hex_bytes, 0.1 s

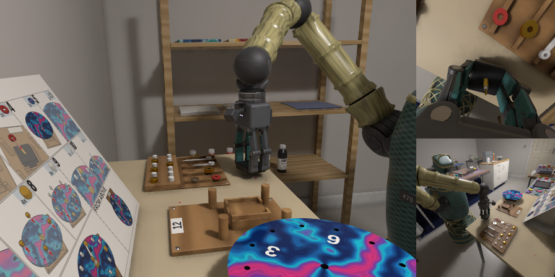R 102 247 729, 0 100 1, -41 0 91, 55. Camera 284, -1 25 97, 100 2 0

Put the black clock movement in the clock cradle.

86F756762803807855971
